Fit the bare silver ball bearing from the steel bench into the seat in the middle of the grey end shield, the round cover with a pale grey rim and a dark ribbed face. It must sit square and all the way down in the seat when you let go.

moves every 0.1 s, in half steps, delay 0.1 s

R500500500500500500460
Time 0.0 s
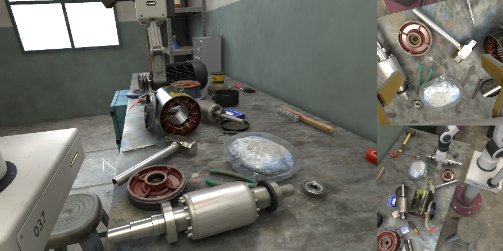C522 R480523386500600500482500598144

R511506494500500500460
R529514486500500500460
R555526474500500497500
R578534465501500494460
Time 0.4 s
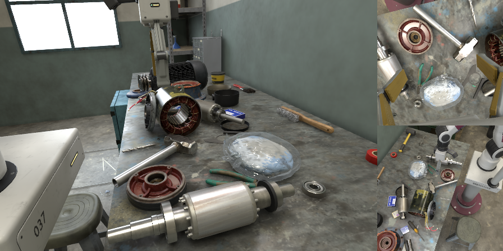C522 R482524384500600500482500598119

R595542457502498489460
R607546453504498485500
R612550450503496480500
R614550448503496478500
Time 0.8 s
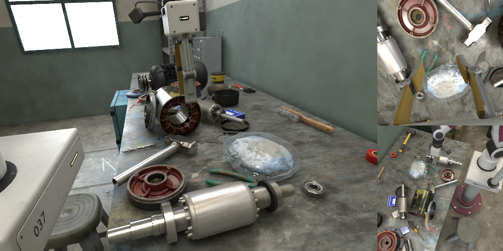C522 R499532377506600502481499598066

R614550448503496478500
R616550449503498478500
R616550449503498478500
R616552449505498476500
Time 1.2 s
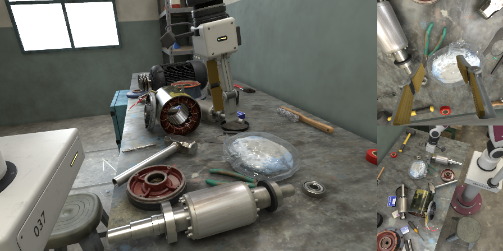C522 R519541368517598504479499598066

R614554448505496476500
R613556451505496479500
R612562452503498483500
R608568455500500487500
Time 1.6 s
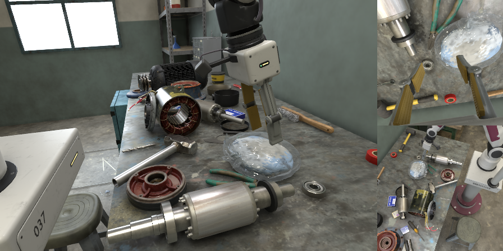C522 R541552358530595508477499597066

R599572459500500490500
R588574467
R571568475
R554560482
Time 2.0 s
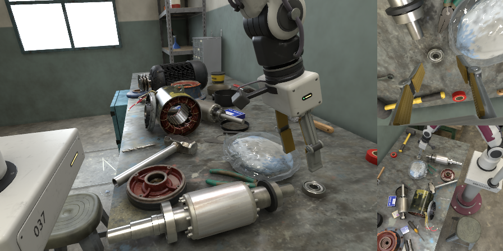C522 R557564352533594508477500597066

R534542489
R516524495
hold
hold
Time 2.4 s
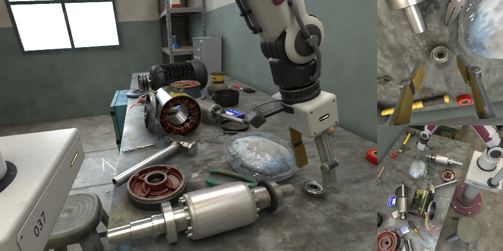C522 R561570350533594508477500597066

R501502502500500500500
R504516505
R508532507
R510544507
R514544505
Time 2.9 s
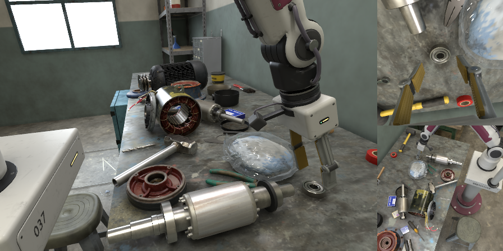C522 R562572351533594508477500597066

R512534503
R510522503
R504512502
hold
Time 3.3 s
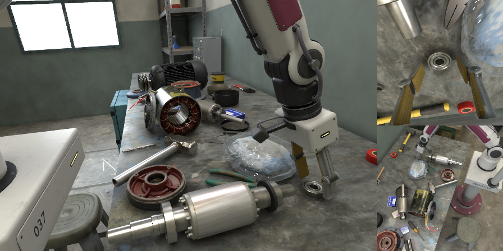C522 R564579352533594508477500597066

hold
R500500500500498500468
hold
hold
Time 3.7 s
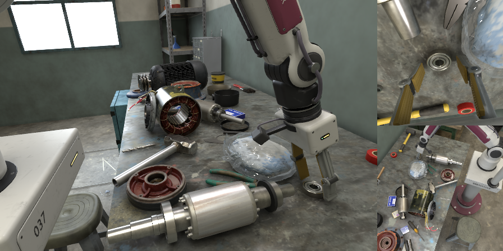C522 R564579352533594508476500597066

hold
hold
hold
R500498500
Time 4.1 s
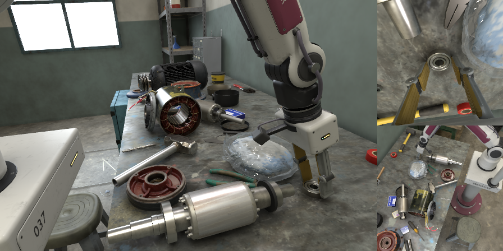C522 R564579352533594508476500597046

R496488498
R490476497
R485454496
R479442495
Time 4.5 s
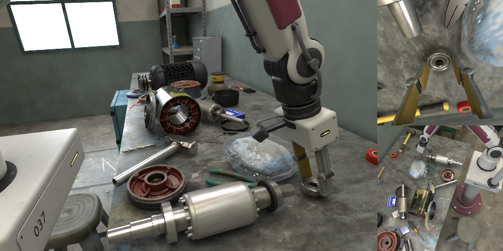C522 R563577352534594508476500597046

R485454496
R490476497
hold
hold
